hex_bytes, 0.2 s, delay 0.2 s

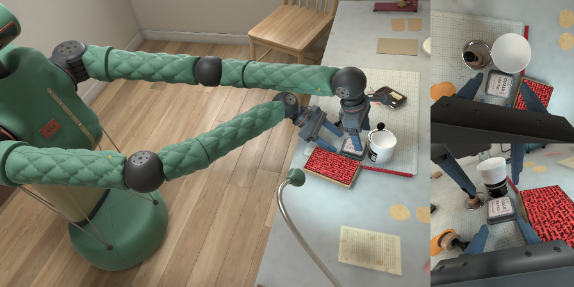R 241 872 699, 73 53 -42, -50 0 -87, 63. L 306 820 662, 26 95 -15, -50 0 -87, 80. Camera 893, -14 75 65, 98 19 0

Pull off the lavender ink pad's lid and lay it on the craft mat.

8008078048008008003D680080180080080080045D
